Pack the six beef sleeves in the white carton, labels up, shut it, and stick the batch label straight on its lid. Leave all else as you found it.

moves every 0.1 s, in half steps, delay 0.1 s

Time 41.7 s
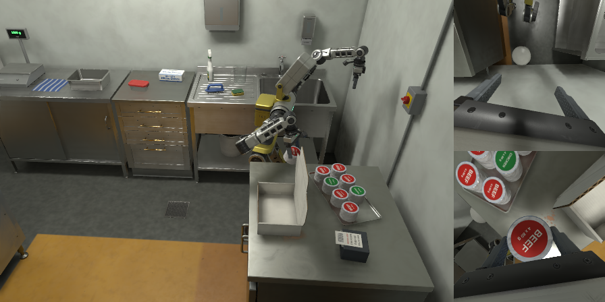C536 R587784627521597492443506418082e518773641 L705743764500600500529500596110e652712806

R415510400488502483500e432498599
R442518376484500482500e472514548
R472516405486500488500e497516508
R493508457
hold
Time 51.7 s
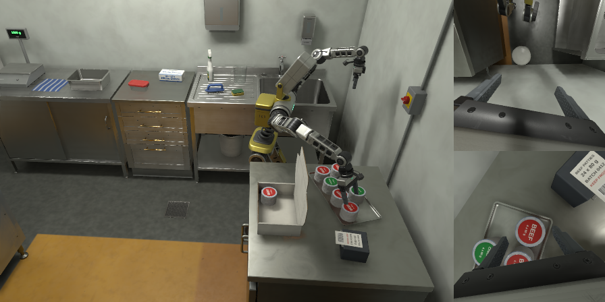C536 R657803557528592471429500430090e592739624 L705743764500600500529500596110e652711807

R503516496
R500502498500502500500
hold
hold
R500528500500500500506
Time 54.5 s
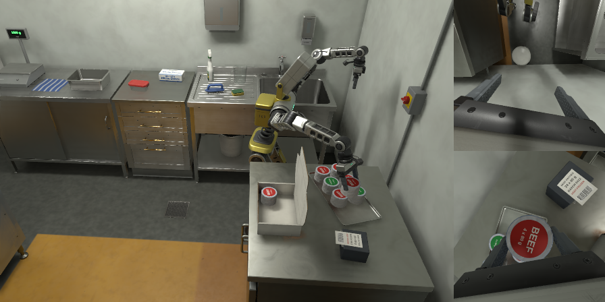C536 R649772561530591471427502431083e583727629 L705743764500600500529500596110e652711807

R429380515500504496500
R423382514500504496500
R415390513
R406396510500504498500
R400404504498504498500
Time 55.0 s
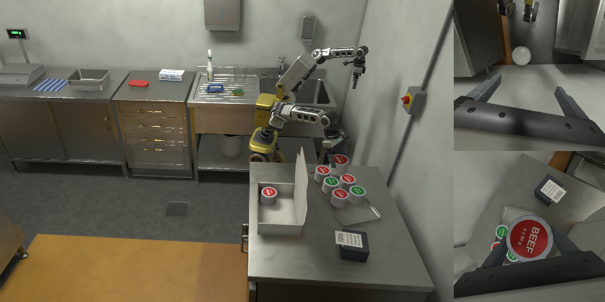C536 R628743564532590470425504434083e571719635 L705743764500600500529500596110e652711807

R391412501498504498500
R383424496
R376438493496502500500
R371460486496502502500
R369484480497502504500
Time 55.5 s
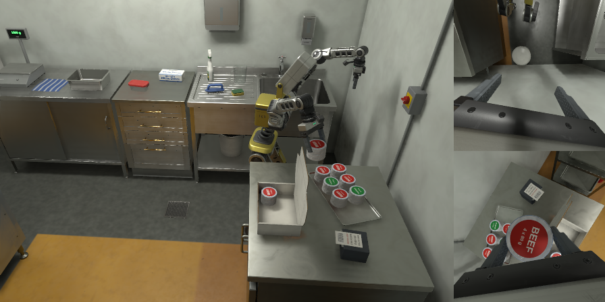C536 R597725563532589467424503436083e564718637 L705743764500600500529500596110e652711807

R376516471499500506500
R391548467501498506500
R412580460501498506500
R437606459501498506500
R463622460
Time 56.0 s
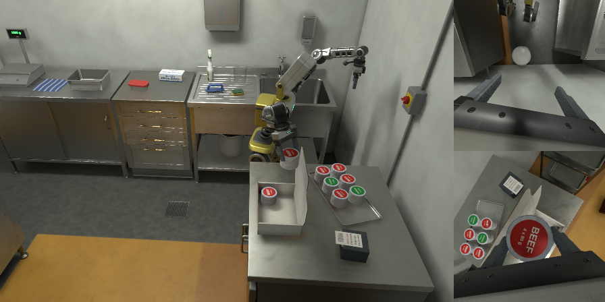C536 R570740554528590467424500435083e552727634 L705743764500600500529500596110e652711807

R487628461502498502500
R506630463502498502500
R516630466
R524628469
R531626472502498500500
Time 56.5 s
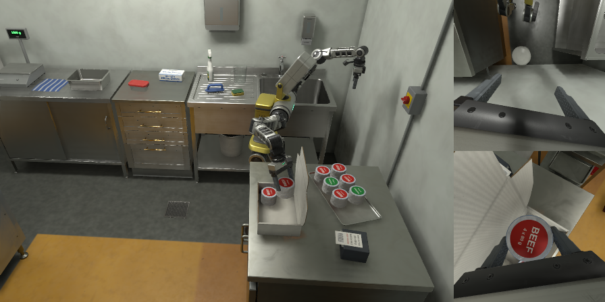C536 R572775544527591469425500434083e541743629 L705743764500600500529500596110e652711807

R531612476
R524586481500500502500
R513550488
R506520497
hold
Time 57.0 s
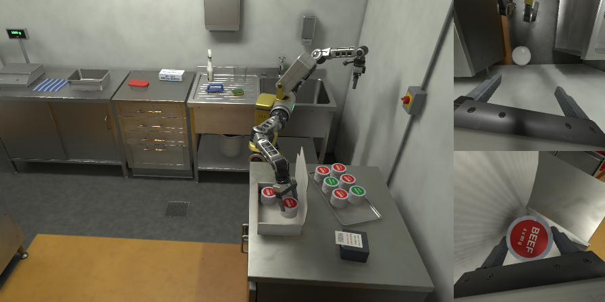C536 R577795539527591469425500434083e543751625 L705743764500600500529500596110e652711807

hold
hold
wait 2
R498494500
hold
hold
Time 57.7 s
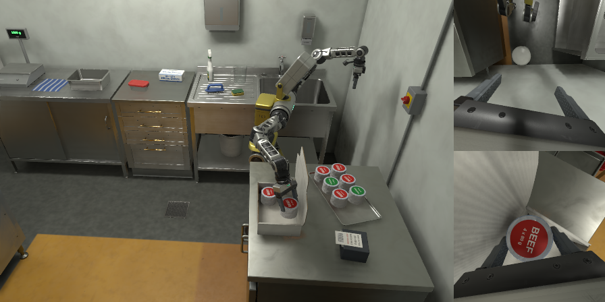C536 R577795539527591469425500434083e543751625 L705743764500600500529500596110e652711807

hold
R500522500
R502546500
R502564500
R500566500
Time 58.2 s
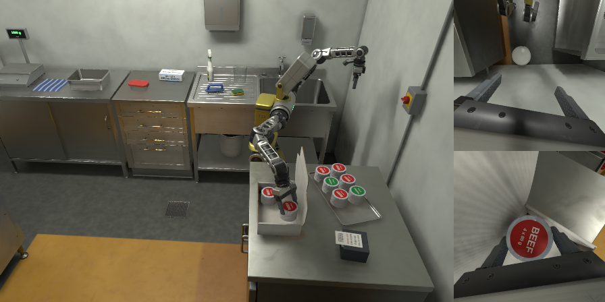C536 R577803539527591469425500434083e542753625 L705743764500600500529500596110e652711807

R500560502
R498552502
R498544500
R500536500
R500520500
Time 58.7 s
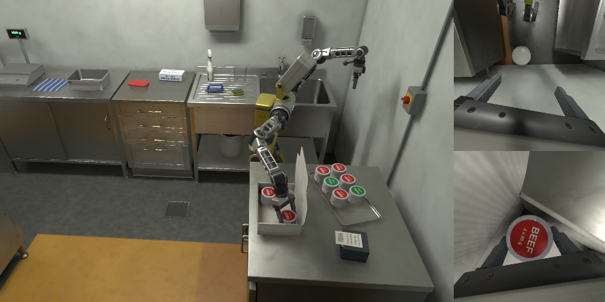C536 R577817539527591469425500434083e542756624 L705743764500600500529500596110e652711807

hold
hold
hold
R500500502500500500510
R500500502500500500507
hold
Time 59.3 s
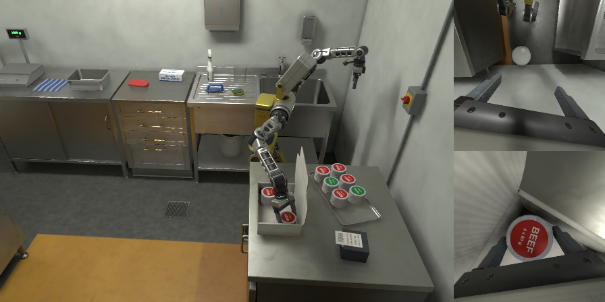C536 R577818539527591469425500434090e542757624 L705743764500600500529500596110e652711807

R500500500
R500496500
R500476500
R498450500
R492418503501498496500
R487394508503496492500
